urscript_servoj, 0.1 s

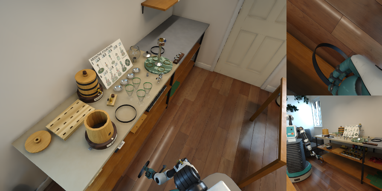R joints -19 17 46 -77 -30 -35, 82 -517 347, 40 -90 -18, -20 10 -97, 0, tips 15 41 123, 23 51 124, 6 51 124, -10 43 56, -22 42 51. Torso joints 168. Base. Camera 373 -99 1857, -34 -58 -74, -88 48 3
servoj([-0.3242, 0.2920, 0.7999, -1.3444, -0.5167, -0.6153])
rq_move(255)
set_thumb([0.015, 0.041, 0.123])
set_index([0.023, 0.051, 0.124])
set_middle([0.006, 0.051, 0.124])
set_ring([-0.010, 0.043, 0.056])
set_little([-0.022, 0.042, 0.051])
set_torso([0.168])
set_base([0.000, 0.000, 0.0000])

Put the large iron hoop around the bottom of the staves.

servoj([-0.3572, 0.2946, 0.8480, -1.3813, -0.5466, -0.5964])
set_thumb([0.022, 0.081, 0.098])
set_index([0.016, 0.024, 0.107])
set_middle([0.003, 0.024, 0.102])
set_ring([-0.010, 0.044, 0.056])
set_little([-0.021, 0.041, 0.051])
set_base([0.000, 0.000, 0.0002])
